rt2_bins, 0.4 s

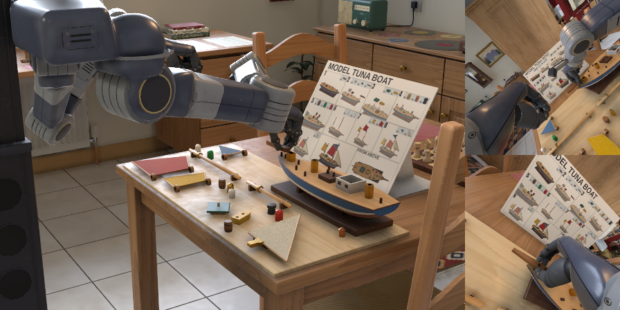R 616 115 114, 0 0 -100, 100 0 0, 10, tips 16 36 124, 23 61 125, 7 61 125, -10 42 56, -22 42 51. L 454 288 263, 33 -9 -94, -91 25 -34, 0, tips 15 -42 124, 24 -50 125, 6 -50 125, -10 -41 60, -22 -41 55. Base. Camera -359 -1230 651, 50 81 -32, 85 -52 -1

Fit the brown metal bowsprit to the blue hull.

0 127 127 126 136 125 135 255 128 128 128 128 128 128 128 128 128 128 128 128 128 128 128 128 128 128 128 128 128 254 128 128 128 128 128 128 128 128 128 128 128 128 128 128 128 128 128 128
